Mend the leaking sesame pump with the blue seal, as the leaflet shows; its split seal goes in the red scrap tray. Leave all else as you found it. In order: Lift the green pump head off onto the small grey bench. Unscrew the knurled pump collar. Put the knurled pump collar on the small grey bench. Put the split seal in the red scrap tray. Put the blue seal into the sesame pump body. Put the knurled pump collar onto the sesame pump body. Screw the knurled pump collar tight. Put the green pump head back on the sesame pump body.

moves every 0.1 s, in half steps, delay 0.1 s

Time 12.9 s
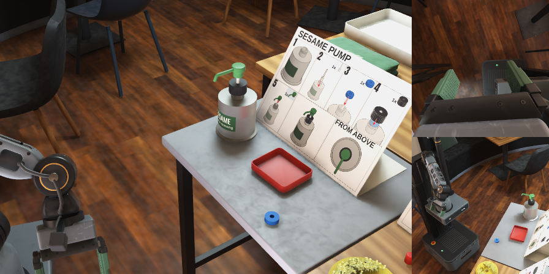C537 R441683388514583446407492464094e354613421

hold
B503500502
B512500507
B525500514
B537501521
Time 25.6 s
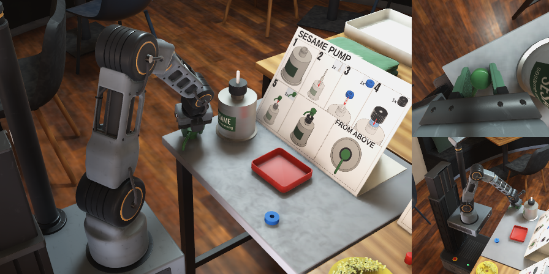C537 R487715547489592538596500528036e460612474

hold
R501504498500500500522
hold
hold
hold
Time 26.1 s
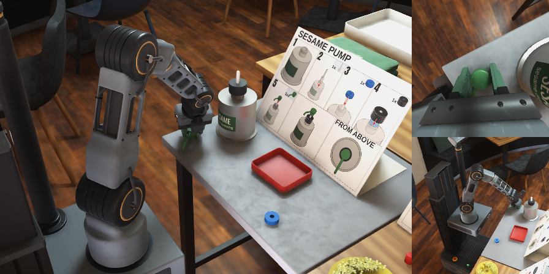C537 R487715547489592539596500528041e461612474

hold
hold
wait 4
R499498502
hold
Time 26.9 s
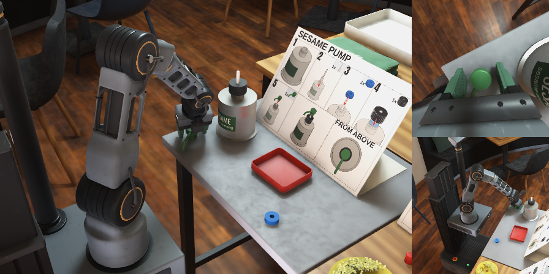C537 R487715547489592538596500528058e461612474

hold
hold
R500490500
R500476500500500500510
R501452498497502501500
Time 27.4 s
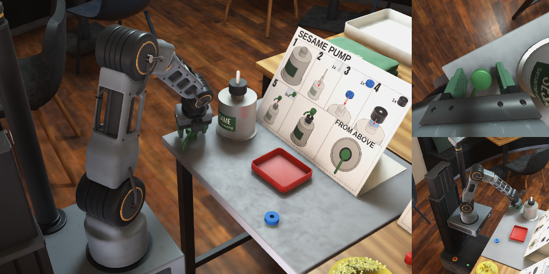C537 R487714547489592538596500528058e460612473

R501430498496504500500
R501412498494508499500
R501400498489512499500
R504394497485518499500
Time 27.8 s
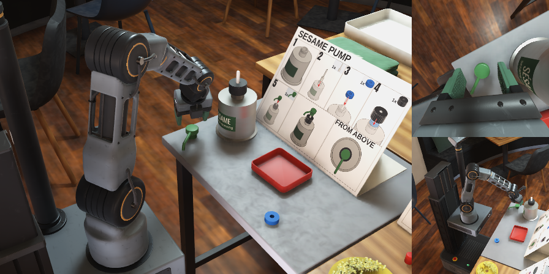C537 R487701547490593536597500526068e456609467

R508396497482522500500
R516406499482524500500
R526418502482526500500
R538432506480530499500
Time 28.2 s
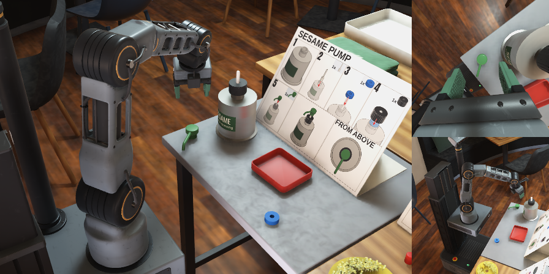C537 R489680547495596527599502511068e453608461

R547444508479532501500
R559456512481532502500
R567466514484532501500
R575478516484532501500
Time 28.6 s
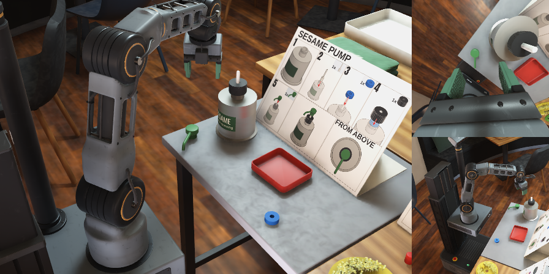C537 R498667548499599513599502489068e457610468

R579486518486530502500
R574496518488526501500
R564504515493520501500
R545508509496514500500
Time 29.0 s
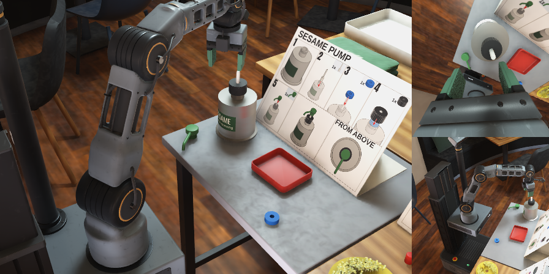C537 R514664552500600503595501467068e466616480

R525510504496508498500
R508506502
hold
R500500500500500500500
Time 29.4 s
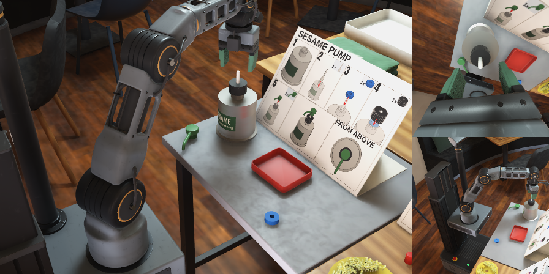C537 R520665553500600500592500461068e471619484

R500498500
hold
hold
R500508500
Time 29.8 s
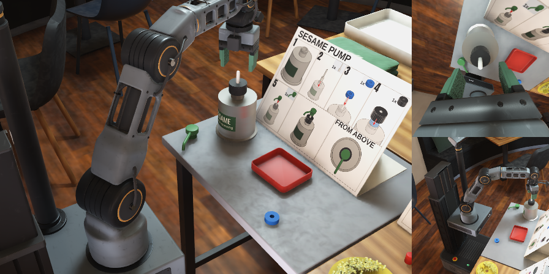C537 R520665553500600500592500461068e471619484

R498518499
R498534499
R500546500
R500552500
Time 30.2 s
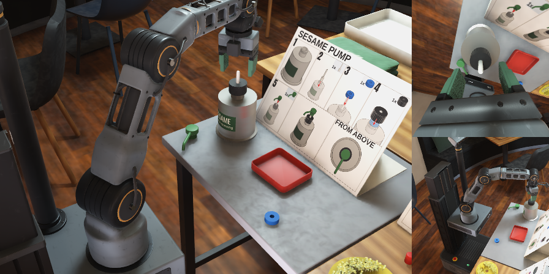C537 R520670553500600500592500461068e471619484

R500548500
R500538500
R500530500
R500524500
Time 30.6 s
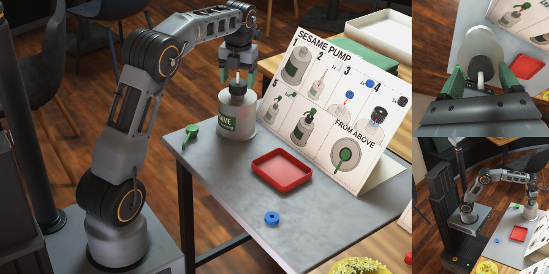C537 R520679553500600500592500461068e471619484

R500518500
R500512500
hold
hold
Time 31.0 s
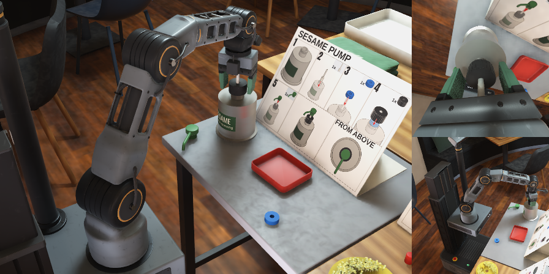C537 R520683553500600500592500461068e471619484

hold
R502498501500500500460
R502498501500500500460
R501500498500500500460
hold
R500500500500500500460
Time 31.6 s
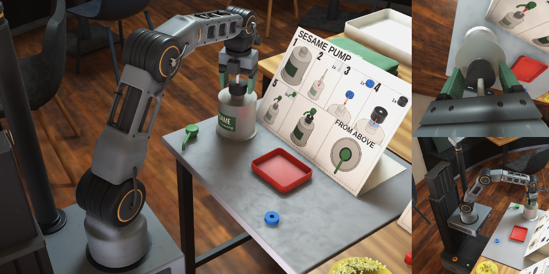C537 R520683553500600500592500461067e471619485

R500500500500500500460
R500500500500500500460
R500500500500500500490
R500500500500500500490
R500500500500500500490
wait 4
R500500500500472500500
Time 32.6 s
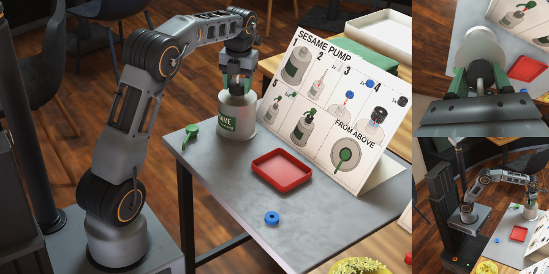C537 R520683553500600500592500461049e471619484

R500500500500442500500
R500498500500414500500
R500498500498398499500
R500498500498388499500
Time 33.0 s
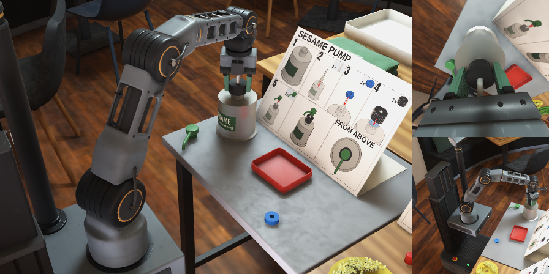C537 R520683553500600500600500496049e471619484

R500498500498386499500
R500498500499386497500
R500496500499386497500
R500496500499386497500
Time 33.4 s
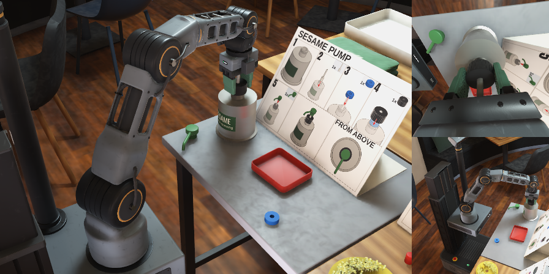C537 R520683553499600500572500570049e471619484

R500496500499384497500
R500496500499386497500
R500496500499386497500
R500496500499386497500
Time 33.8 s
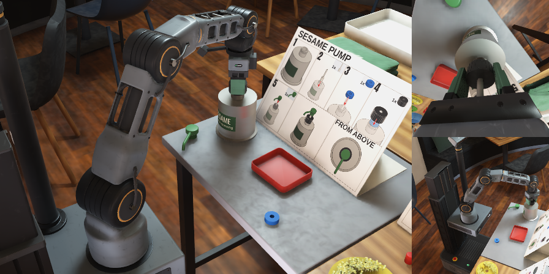C537 R520682553499600500497500600049e472620485

R500496500499384497500
R500496500499386497500
R500496500499386497500
R500496500499386497500
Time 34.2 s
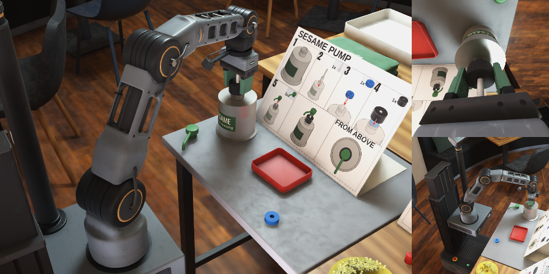C537 R520682553499600500425499566049e472620485

R500496500499386497500
R500496500500386496500
R500496500500386496500
R500496500500386496500
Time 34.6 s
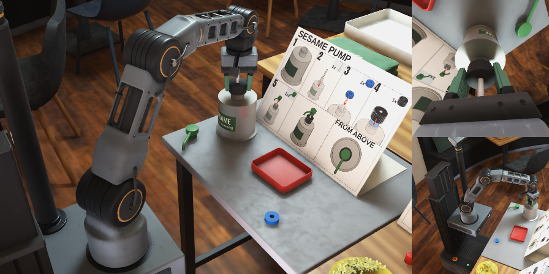C537 R520682553499600500401499490049e472620485

R500496500500386496500
R500496500502386496500
R500496500502386496500
R500496500502386496500
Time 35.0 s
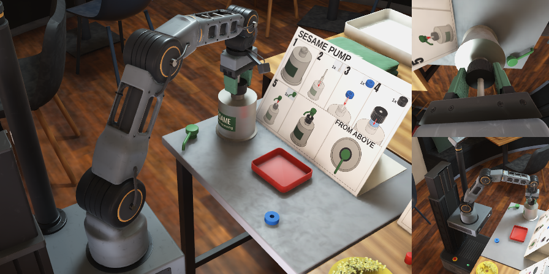C537 R520682553499600499440499420049e472620485

R500496500502386496500
R500496500501386498500
R500496500501390498500
R500496500501404498500
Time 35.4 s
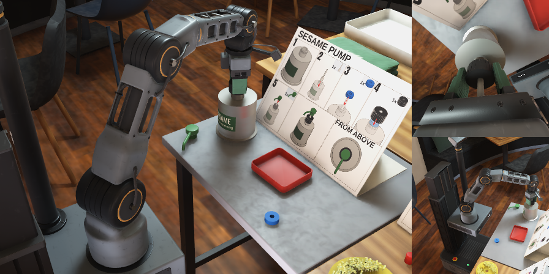C537 R520682553499600499518499402049e471620485

R500496500501424498510
R500496500501458498509
R500496500501484498500
hold
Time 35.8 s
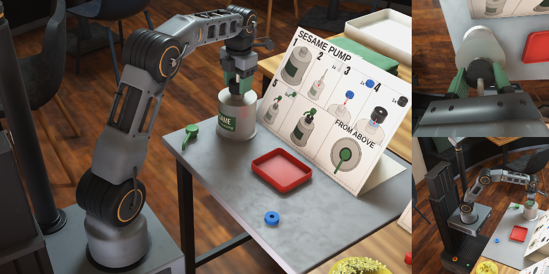C537 R520682553500600499566500425049e471619485

hold
R500500500
R500502500500506500500
R500502500500528500500
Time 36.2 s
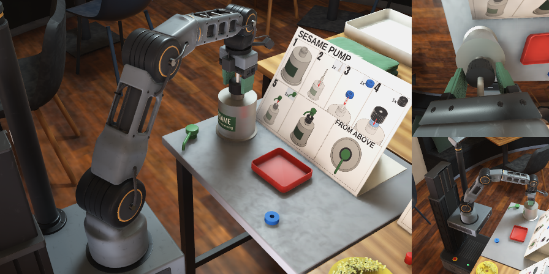C537 R520681553500600500567500426058e471619484

R501502498502554501500
R500502500502582501500
R500500500502602501500
R500500500499610502500
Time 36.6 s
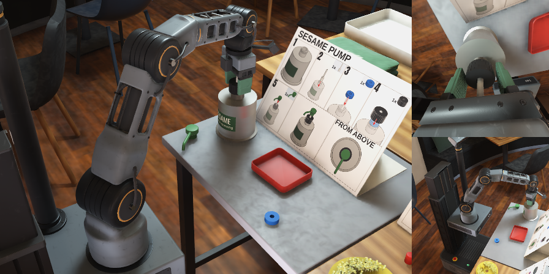C537 R520682553500600500536500407058e471619484

R501500498501612503500
R500500500502614501500
R500500500500612500500
R500500500500612500500
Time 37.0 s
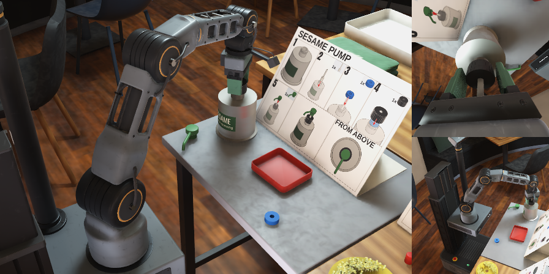C537 R520682553500600500458500409058e471619484

R500502500502612501500
R497500501502612501500
R500500500502612501500
R500500500502612501500
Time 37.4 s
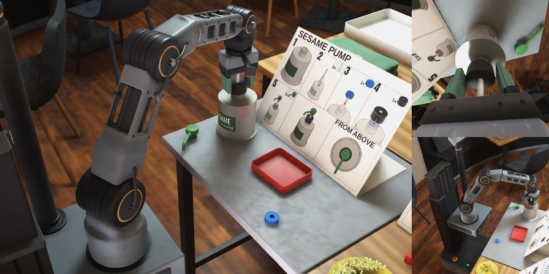C537 R520682553500600500405500468058e471619484

R500500500501612503500
R500498500501612503500
R500500500500612500500
R500500500500614500500
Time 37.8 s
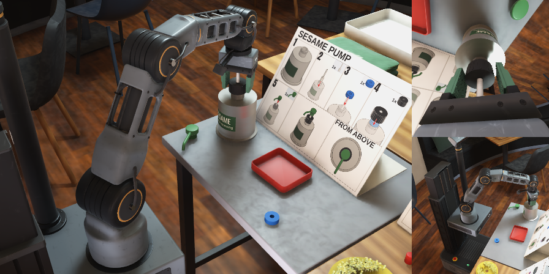C537 R520682553500600500411500546058e471619484

R500500500502612501500
R500500500502612501500
R500500500502612501500
R500500500502612501500
